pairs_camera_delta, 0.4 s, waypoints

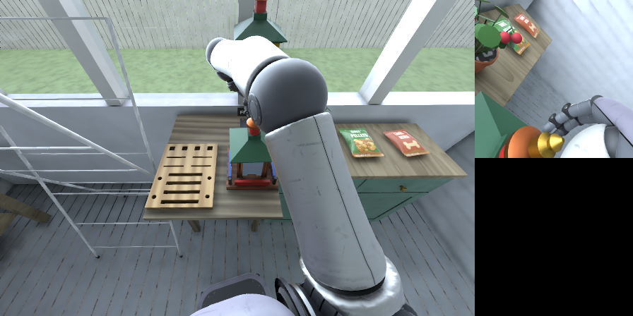R 58 -135 554, 1 62 78, 98 15 -13, 29, tips 12 19 104, 20 60 105, 5 60 105, -8 34 55. Base. Head -15 51. Camera 1438, 0 -63 -78

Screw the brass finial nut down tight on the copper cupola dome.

position x=+0 y=-1 z=+1 rotation rx=-0.4 ry=-15.1 rz=-17.9 grip=-1 thumb thumb_x=+0 thumb_y=+0 thumb_z=+0 index index_x=+0 index_y=+0 index_z=+0 middle middle_x=+0 middle_y=+0 middle_z=+0 ring ring_x=+0 ring_y=+0 ring_z=+0 | base forward=+0 left=+0 turn_left=+0.0
